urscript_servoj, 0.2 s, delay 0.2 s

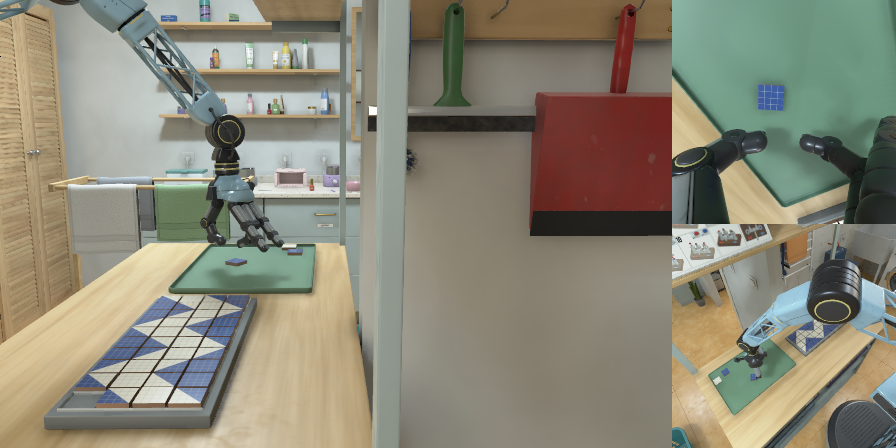R joints -49 58 -13 85 14 38 55, 645 493 63, 4 -2 -100, 91 -40 4, 38, tips 0 -32 158, 30 122 159, 0 29 160, -30 122 159. Torso joints 665. Camera 1041 -839 364, -10 98 -18, 99 10 0
servoj([-0.8557, 1.0149, -0.2183, 1.4795, 0.2405, 0.6593, 0.9637])
rq_move(191)
set_thumb([0.000, -0.032, 0.158])
set_index([0.030, 0.122, 0.159])
set_middle([0.000, 0.029, 0.160])
set_ring([-0.030, 0.122, 0.159])
set_torso([0.665])

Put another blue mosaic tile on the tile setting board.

servoj([-0.8892, 1.0734, -0.2173, 1.3864, 0.2516, 0.6913, 1.0181])
set_index([0.030, 0.125, 0.156])
set_ring([-0.030, 0.125, 0.157])
